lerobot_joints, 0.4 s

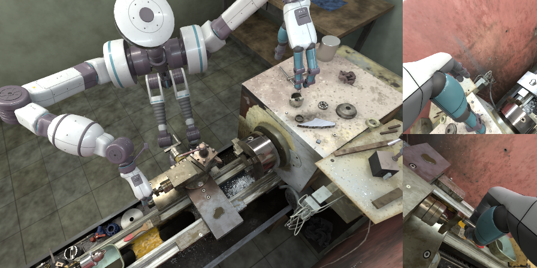R joints -30 131 60 117 -115 55 -125, 741 -161 367, 7 -14 -99, 94 35 1, 0, tips 21 50 152, 26 63 155, 9 54 86. L joints 23 132 42 88 114 -80 28, 658 391 855, 2 3 -100, -100 -7 -2, 114, tips 22 9 153, 30 -124 155, 6 -125 154. Torso joints 354. Camera 1152 65 1342, -57 6 -82, 21 98 -8
{"right_j1.pos": -29.9, "right_j2.pos": 130.9, "right_j3.pos": 60.1, "right_j4.pos": 117.2, "right_j5.pos": -114.8, "right_j6.pos": 55.0, "right_j7.pos": -125.2, "right_grip.pos": 0, "right_thumb_x.pos": 20.8, "right_thumb_y.pos": 50.2, "right_thumb_z.pos": 152.2, "right_index_x.pos": 26.4, "right_index_y.pos": 62.7, "right_index_z.pos": 154.5, "right_middle_x.pos": 8.6, "right_middle_y.pos": 54.3, "right_middle_z.pos": 85.7, "left_j1.pos": 22.6, "left_j2.pos": 131.5, "left_j3.pos": 41.8, "left_j4.pos": 88.0, "left_j5.pos": 114.0, "left_j6.pos": -79.8, "left_j7.pos": 28.3, "left_grip.pos": 95, "left_thumb_x.pos": 21.6, "left_thumb_y.pos": 9.2, "left_thumb_z.pos": 153.2, "left_index_x.pos": 29.8, "left_index_y.pos": -124.3, "left_index_z.pos": 154.7, "left_middle_x.pos": 5.9, "left_middle_y.pos": -125.4, "left_middle_z.pos": 154.4, "t1.pos": 353.8}

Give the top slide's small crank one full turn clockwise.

{"right_j1.pos": -31.2, "right_j2.pos": 132.8, "right_j3.pos": 59.7, "right_j4.pos": 114.7, "right_j5.pos": -115.3, "right_j6.pos": 53.7, "right_j7.pos": -125.0, "right_grip.pos": 0, "right_thumb_x.pos": 24.9, "right_thumb_y.pos": 78.3, "right_thumb_z.pos": 139.3, "right_index_x.pos": 31.4, "right_index_y.pos": 33.7, "right_index_z.pos": 140.5, "right_middle_x.pos": 8.6, "right_middle_y.pos": 54.4, "right_middle_z.pos": 79.2, "left_j1.pos": 25.5, "left_j2.pos": 135.8, "left_j3.pos": 35.6, "left_j4.pos": 95.0, "left_j5.pos": 103.6, "left_j6.pos": -78.5, "left_j7.pos": 46.8, "left_grip.pos": 82, "left_thumb_x.pos": 21.7, "left_thumb_y.pos": -4.4, "left_thumb_z.pos": 155.3, "left_index_x.pos": 29.8, "left_index_y.pos": -115.7, "left_index_z.pos": 156.3, "left_middle_x.pos": 5.9, "left_middle_y.pos": -120.3, "left_middle_z.pos": 154.4, "t1.pos": 353.7}
